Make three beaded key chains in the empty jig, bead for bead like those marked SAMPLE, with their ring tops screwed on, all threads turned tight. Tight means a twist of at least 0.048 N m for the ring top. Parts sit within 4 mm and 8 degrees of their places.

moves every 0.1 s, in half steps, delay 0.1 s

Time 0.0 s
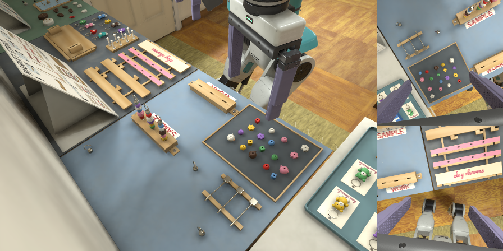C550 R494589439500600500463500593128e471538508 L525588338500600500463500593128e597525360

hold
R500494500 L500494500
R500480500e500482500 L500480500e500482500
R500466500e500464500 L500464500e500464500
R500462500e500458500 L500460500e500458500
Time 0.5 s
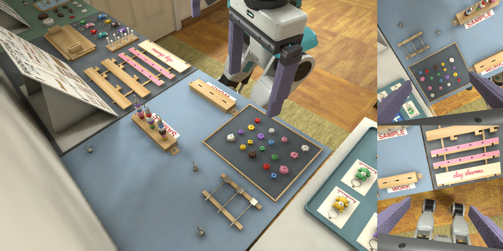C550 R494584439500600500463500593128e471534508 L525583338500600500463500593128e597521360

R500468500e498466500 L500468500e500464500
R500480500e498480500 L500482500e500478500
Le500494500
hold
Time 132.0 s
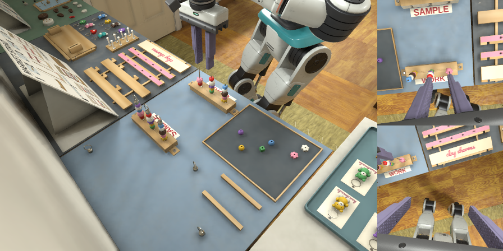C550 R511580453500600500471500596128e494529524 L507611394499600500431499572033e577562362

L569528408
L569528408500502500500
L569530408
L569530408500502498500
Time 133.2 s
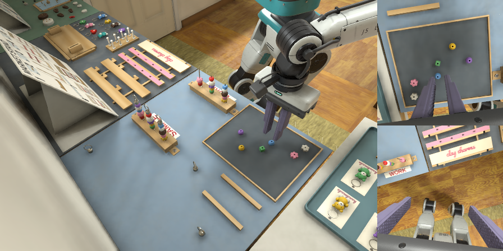C550 R511580453500600500471500596128e494529524 L546633344501600500434500575020e618551359

hold
hold
L498514500
L498528500500500502500
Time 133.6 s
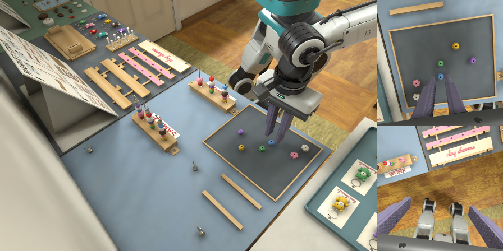C550 R511580453500600500471500596128e494529524 L546633343501600500434501575020e618551359

L500530502
L500524502
L498520500
L500518498
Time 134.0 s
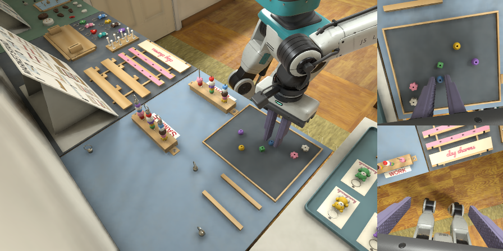C550 R511580453500600500471500596128e494529524 L546639344500600500434500575020e617552359

L502512500
hold
L500500500
L500500498500500500489
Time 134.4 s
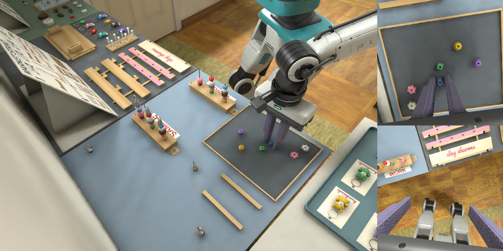C550 R511580453500600500471500596128e494529524 L546641344500600500434500575020e616552359

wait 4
L500500500500500500495
hold
hold
L498478502
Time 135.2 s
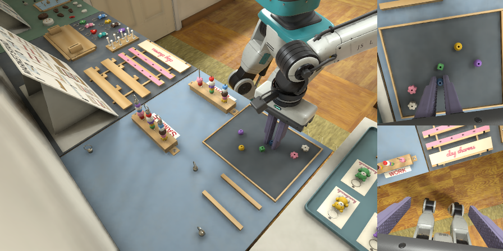C550 R511580453500600500471500596128e494529524 L546641343500600500434500575014e616552359

L494456510
L478440530
L459432553
L443442573
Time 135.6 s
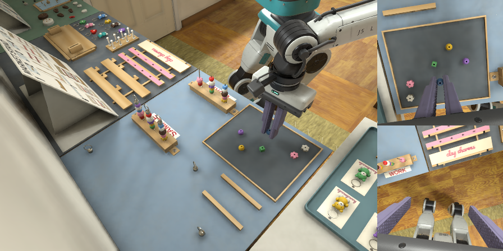C550 R511580453500600500471500596128e494529524 L542631348499600500434500575014e617551359

L433456585
L430464590e431528493
L430466590e421524498
L430464590e412520502
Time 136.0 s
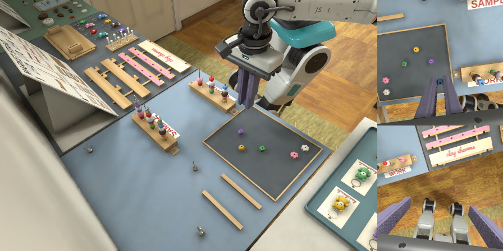C550 R511580453500600500471500596128e494529524 L528621366500600500434500575014e605557358

L430466590
L430470590
L428476590
L430490588
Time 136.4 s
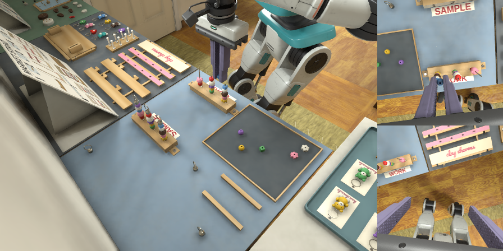C550 R511580453500600500471500596128e494529524 L512614387500600500434500575014e584561360

L437504582
L451512563
L468512540
L486508520
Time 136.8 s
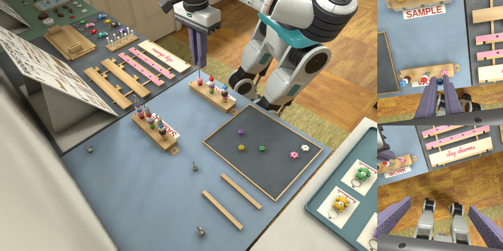C550 R511580453500600500471500596128e494529524 L500615402500600500434500575014e565565367

hold
hold
hold
L502510502
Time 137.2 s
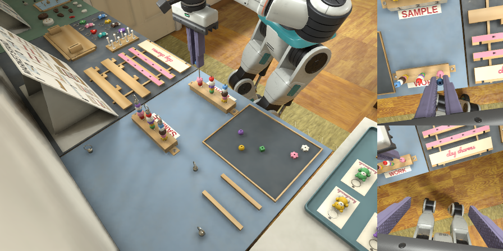C550 R511580453500600500471500596128e494529524 L499615404500600500434500575014e563565368

L507518505
L507518503
L502514502
L500512502
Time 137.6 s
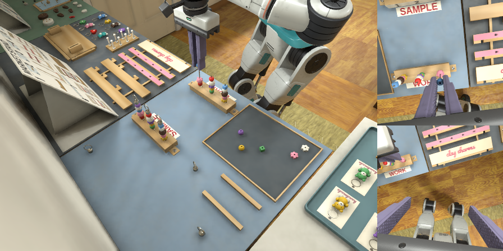C550 R511580453500600500471500596128e494530524 L500618404500600500434500575014e564567368

L500510500
hold
hold
L500500500
hold
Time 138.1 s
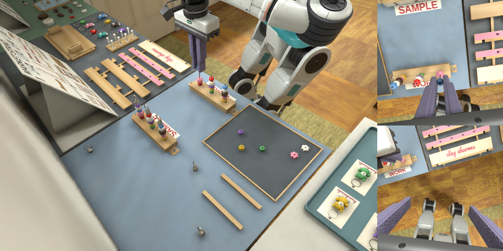C550 R511580453500600500471500596128e494530524 L500620404500600500434500575014e564568368

L500502500
L500512500
L500524500
L500532500
L500536500e506504499
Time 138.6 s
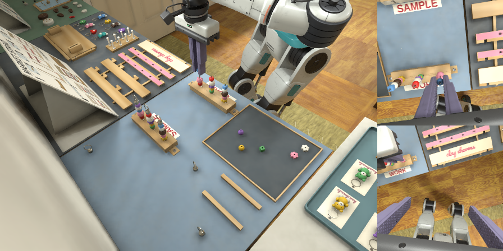C550 R511580453500600500471500596128e494530524 L500625404500600500434500575014e565569368

L500528500e504502499
L500516500500500500511
L500508500
hold
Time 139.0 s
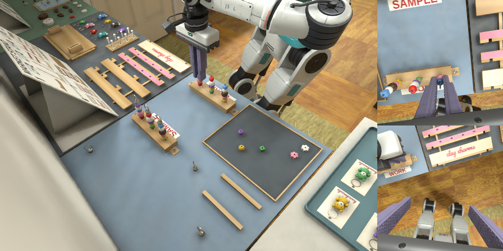C550 R511580453500600500471500596128e494529524 L500629404500600500434500575015e565570368

hold
hold
hold
L500480500
L502456500
